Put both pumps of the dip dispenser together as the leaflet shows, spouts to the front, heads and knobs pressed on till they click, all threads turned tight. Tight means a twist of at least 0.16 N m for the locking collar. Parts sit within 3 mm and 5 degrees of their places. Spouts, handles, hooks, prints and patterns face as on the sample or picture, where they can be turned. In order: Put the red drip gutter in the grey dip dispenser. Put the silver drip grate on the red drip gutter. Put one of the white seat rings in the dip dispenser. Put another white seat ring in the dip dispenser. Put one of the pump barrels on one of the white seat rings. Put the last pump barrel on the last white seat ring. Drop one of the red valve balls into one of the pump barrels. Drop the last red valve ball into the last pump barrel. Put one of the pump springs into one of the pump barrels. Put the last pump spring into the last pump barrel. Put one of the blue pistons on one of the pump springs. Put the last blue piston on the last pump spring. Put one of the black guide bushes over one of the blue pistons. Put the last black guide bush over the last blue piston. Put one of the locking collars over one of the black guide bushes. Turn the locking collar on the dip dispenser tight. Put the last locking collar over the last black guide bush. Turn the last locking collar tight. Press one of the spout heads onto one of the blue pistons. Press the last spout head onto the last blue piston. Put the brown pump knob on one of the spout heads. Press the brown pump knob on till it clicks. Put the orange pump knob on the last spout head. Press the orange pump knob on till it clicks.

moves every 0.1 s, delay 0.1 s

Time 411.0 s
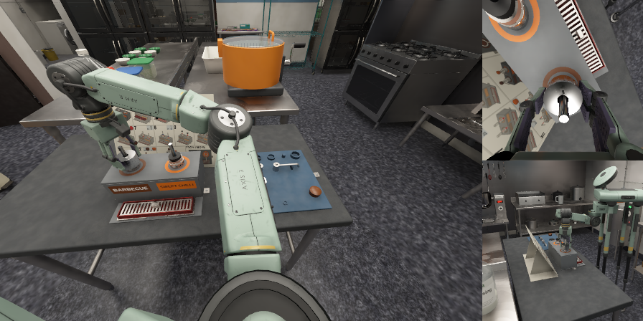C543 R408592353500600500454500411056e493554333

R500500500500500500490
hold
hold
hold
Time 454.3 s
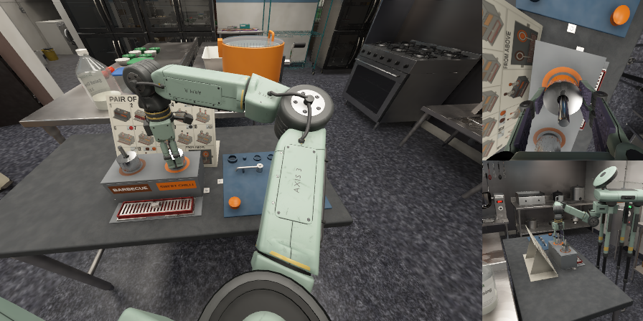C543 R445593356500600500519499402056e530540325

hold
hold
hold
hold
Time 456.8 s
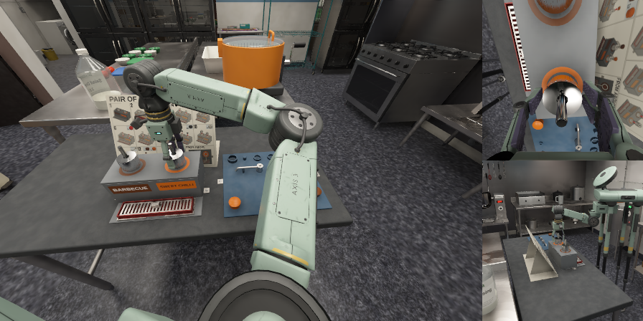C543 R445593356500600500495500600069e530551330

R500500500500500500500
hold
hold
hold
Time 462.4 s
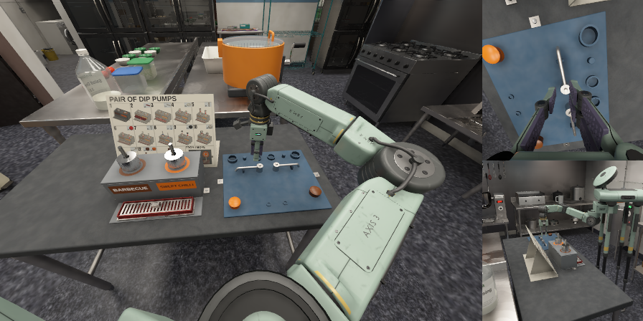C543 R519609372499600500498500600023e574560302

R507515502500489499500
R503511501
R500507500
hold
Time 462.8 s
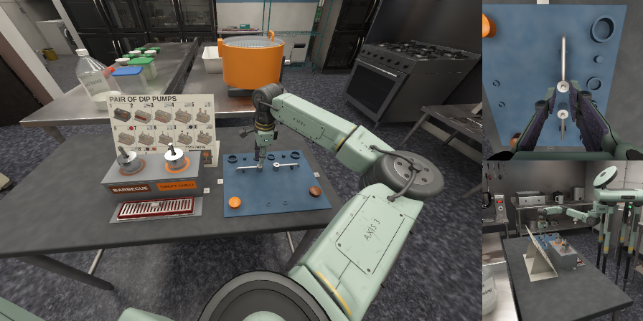C543 R520613373500600499492501600023e575563302

hold
hold
R500506500
R501512500
R501514499
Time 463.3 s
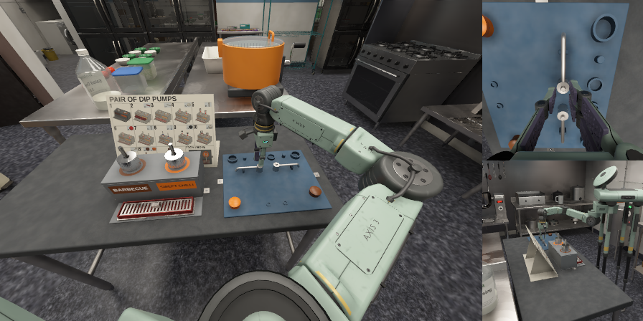C543 R520616373500600500492500600023e575564302

R500511499500501500477
R500507500
hold
hold
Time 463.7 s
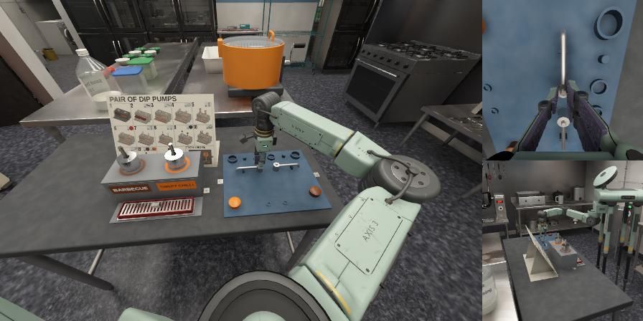C543 R520619373500600500493500600008e576565302

hold
hold
hold
hold
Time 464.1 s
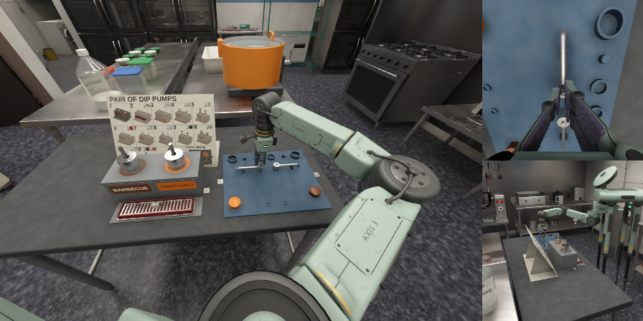C543 R520619373500600500493500600007e576565302

R500499500
R500491500
R499480500500499500500
R492464498500496500500
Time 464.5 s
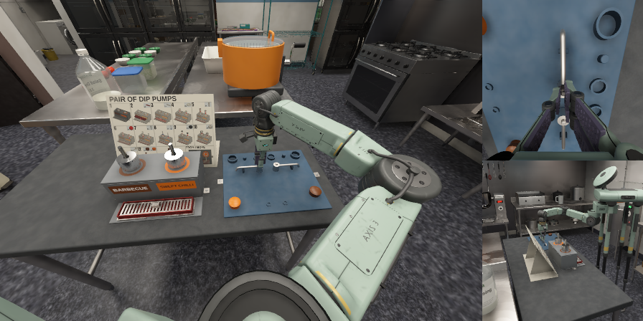C543 R520615373500600500492500600006e575564302

R483452497500493500500
R470447495500489500500
R461452493500485500500
R454457491500481500500
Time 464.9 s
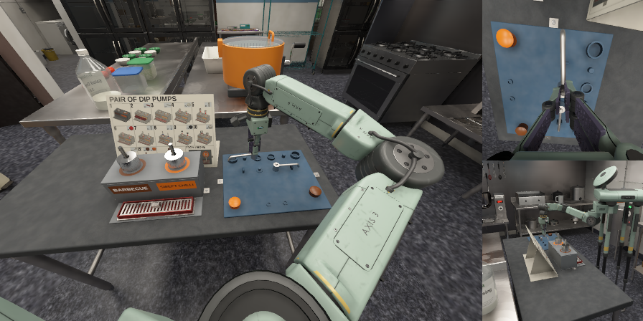C543 R507592370500600500473500596006e569553306

R450461490500480500500
R448465490500479500500
R446467490500478501500
R445470490500478501500
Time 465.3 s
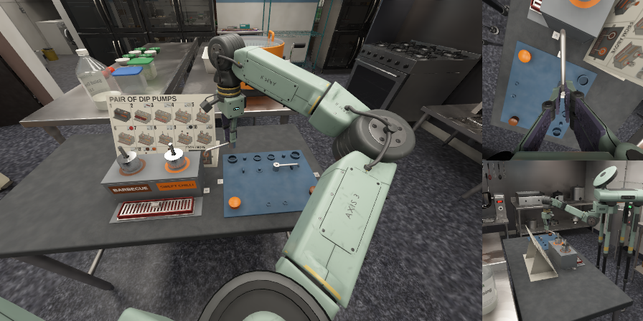C543 R487579367500600500448500586006e556545314

R443472489500478500500
R442475489500477500500
R442476489500477500500
R441478489500476501500
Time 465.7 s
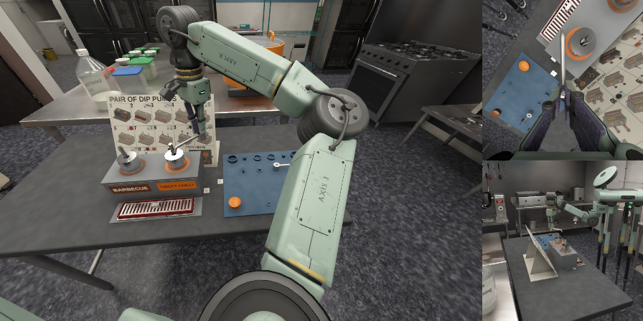C543 R463568363500600500423500564006e537540323

R441480488500476500500
R439483488500475500500
R438485488500475500500
R438488489501475501500
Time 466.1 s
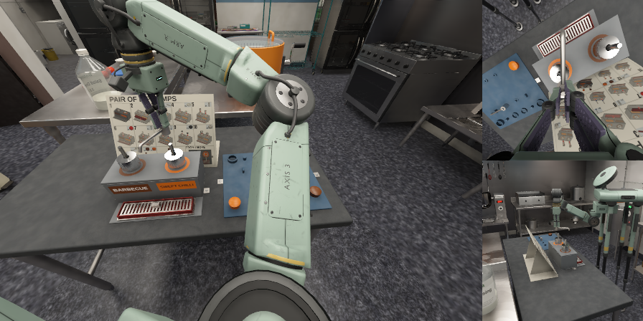C543 R437560358501600499405501532006e513536327

R440492489501476501500
R441500489500476501500
R447508490500479501500
R464516494501486501500
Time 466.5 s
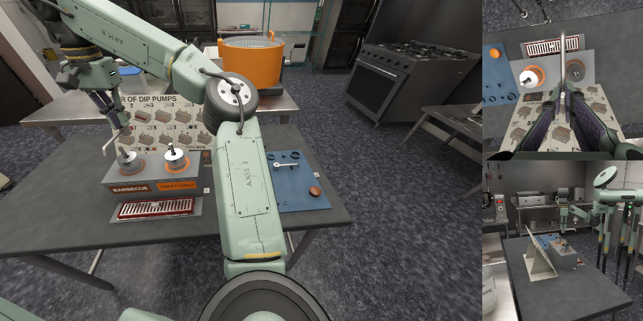C543 R411560353500600499400500496006e490537326

R482520497501493501500
R494518500
R499513501
R500507500500500500500
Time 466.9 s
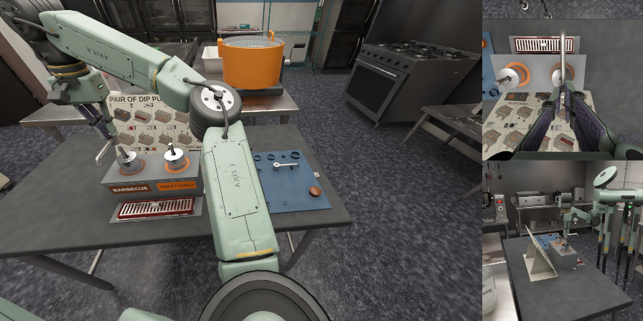C543 R408567353500600500400500492006e488540327

hold
hold
hold
R501503500500501500500
R502506500500502500500
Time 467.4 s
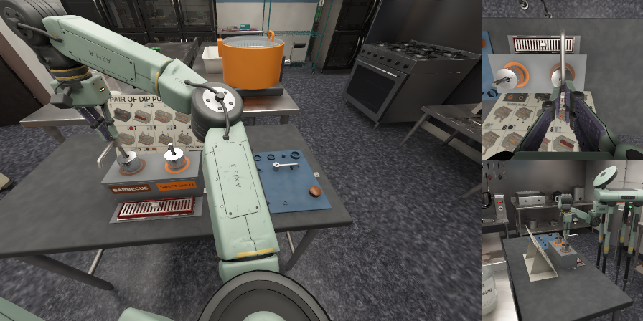C543 R408568352500600500400500493006e488541328

R502508500
R501506500
R500504500
hold
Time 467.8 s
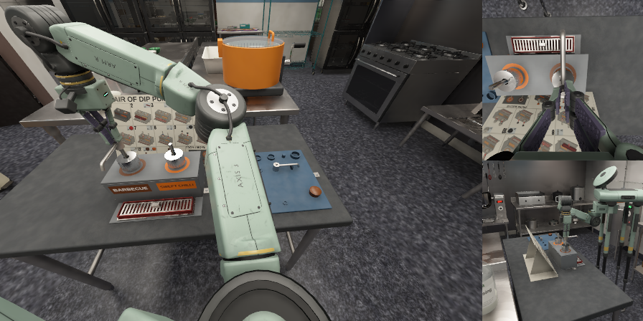C543 R408570353500600500400500494006e489542329

hold
R500505500
R500509500
R500512500
R500514501
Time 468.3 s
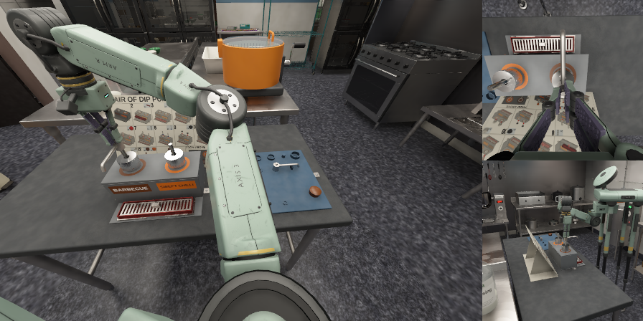C543 R408571353500600501400500494006e490542329

R500517501
R500520501
hold
hold
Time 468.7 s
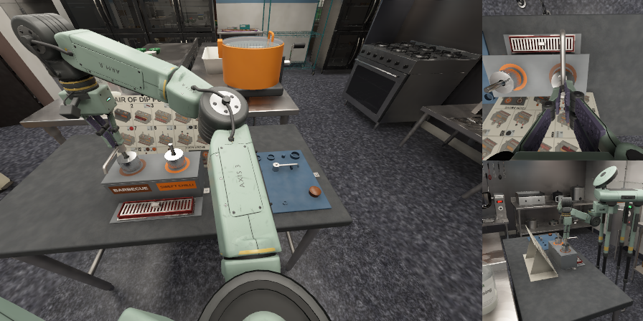C543 R408573353499600501400499494006e490543330

hold
R499512502
R499508502
R500504501
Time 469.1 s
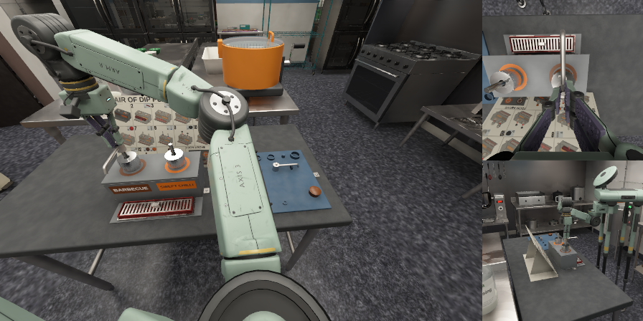C543 R408573353499600501400500494006e490543329

R500501501499500500513
R500500501
R500500500
hold
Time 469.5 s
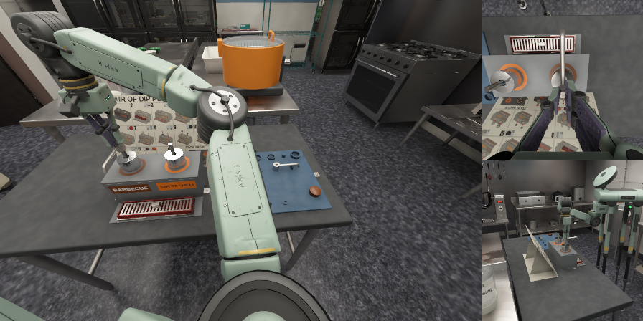C543 R408572353500600500400500494016e490543329

R500500500
R500493501
R502485501500501500500
R514481502500505500500
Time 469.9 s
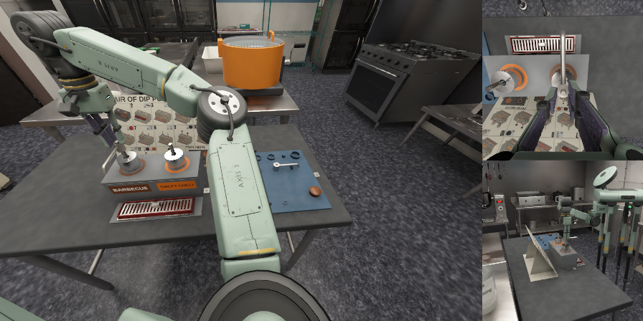C543 R409570353500600500400500494019e489541328

R529483505500510499504
R547490509500516500500
R556499510500519500500
R562505512500521500500
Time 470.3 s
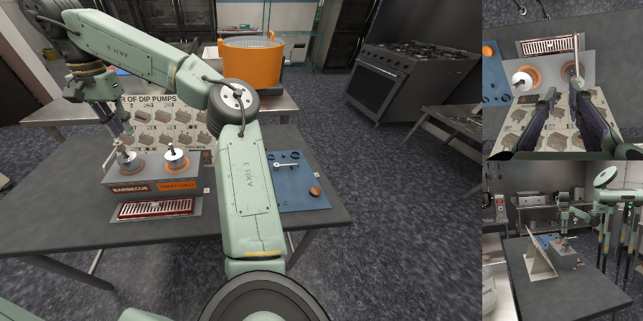C543 R423565355500600500401500511023e505539329

R560508511499521500500
R560511511499521499500
R561513511499521499500
R561515511500521499500
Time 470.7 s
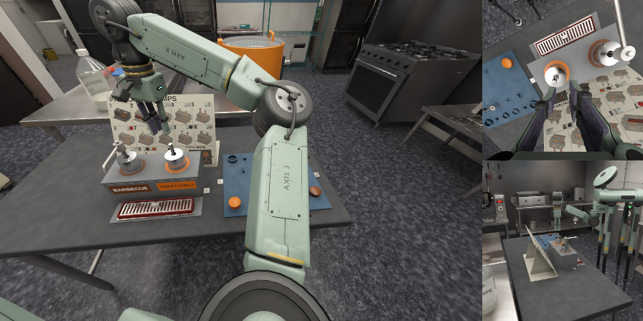C543 R448568359500600500408500540023e529541326

R560516511500521500500
R559516511500521500500
R560517511499521500500
R558519511499520499500
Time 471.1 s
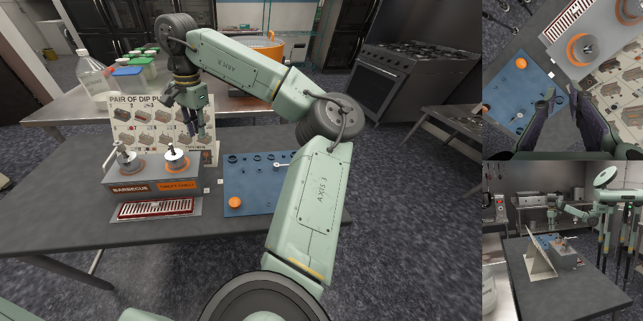C543 R477576364499600500428499569023e549545319

R558520511500520499500
R557521511500519499500e535507476
R556522510500519500500e531499473
R557524510500520500500e529501473
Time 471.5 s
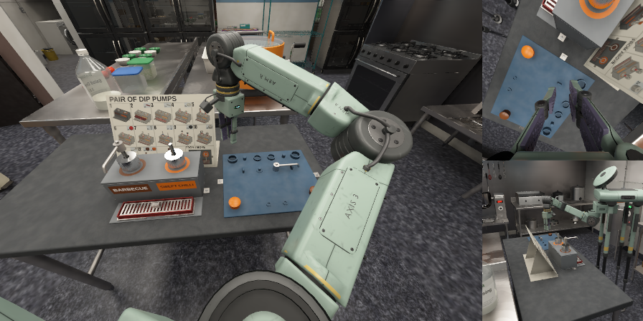C543 R498584368500600500447500585023e564548308

R556524510500519500500
R555528511500519500500
R553530510500518499500
R548533509500517499500
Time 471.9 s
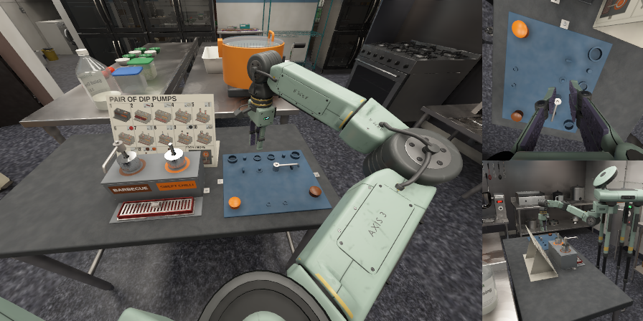C543 R524597373500600500476500597023e574553299

R541534508500514500500
R528532505500510500500
R515526502
R504518501501501499500
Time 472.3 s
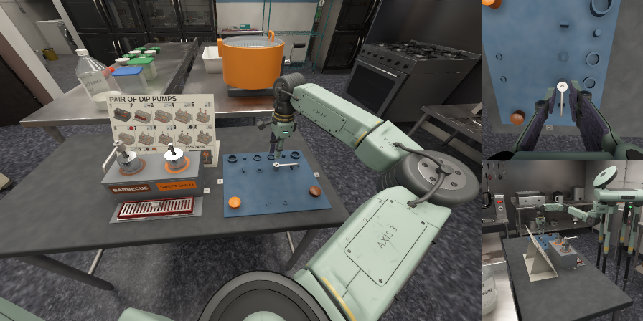C543 R536609375499600499491501600023e579559295

R501513500
R500507500
hold
hold
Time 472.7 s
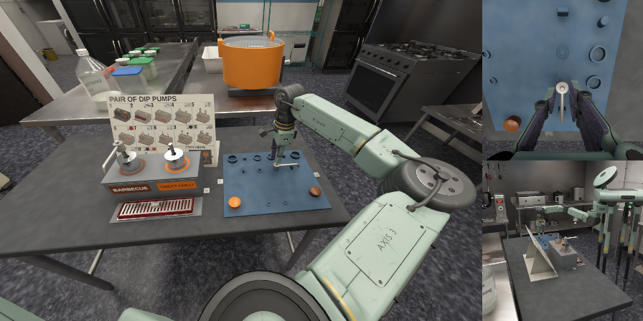C543 R537613375500600500491500600023e579561295

R501506499500501500500
R502512498500502500500
R502514498
R501511500500500500477
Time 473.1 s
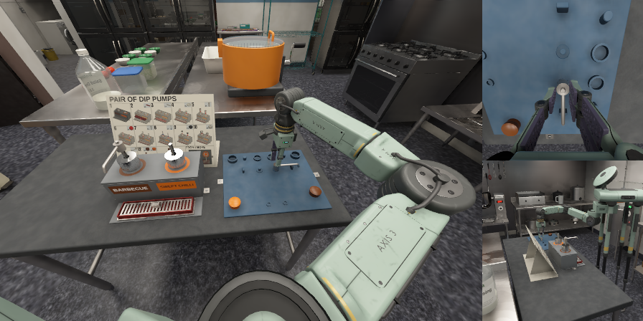C543 R538617374500600500493500600023e580562295

R500507500
hold
hold
hold
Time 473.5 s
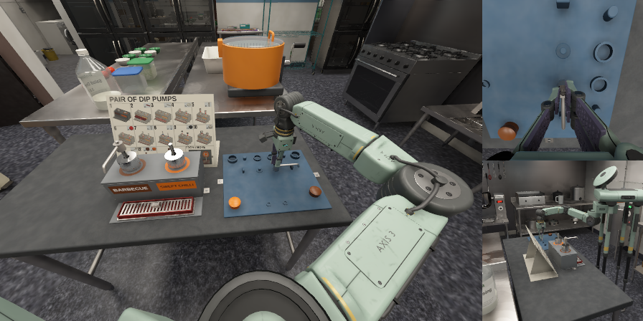C543 R538619374500600500493500600007e580563295

hold
hold
hold
R500498500
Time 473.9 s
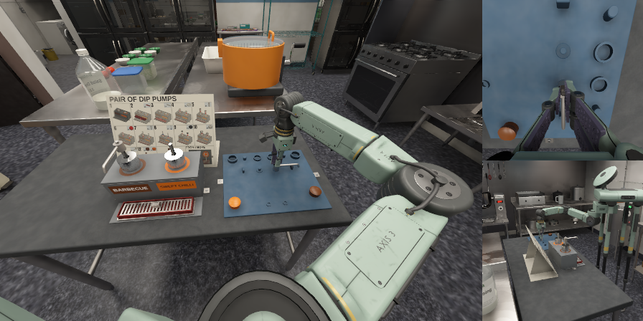C543 R538619374500600500493500600006e580563295

R500491500
R498481500500501500500
R488468498500506500500
R475459495500512500500
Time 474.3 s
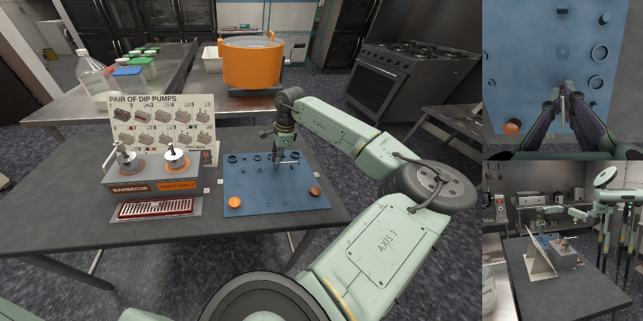C543 R536611374500600500496500600006e579559295

R462457492500518500500
R453460490500523500500
R447463489499526500500
R445466488499526500500
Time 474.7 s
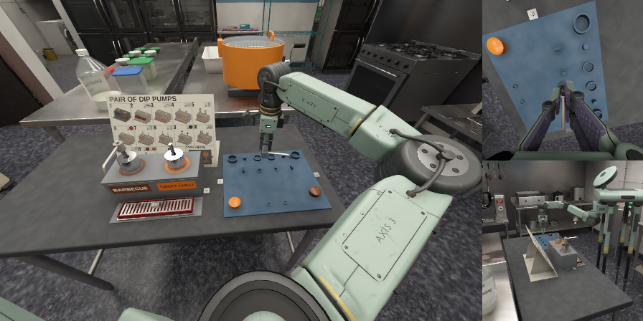C543 R514592370501600500532500595006e572547300

R445469488500526500500
R445470488500527501500e473480516
R444471488500528501500e471486519
R444473488500528501500e468491522
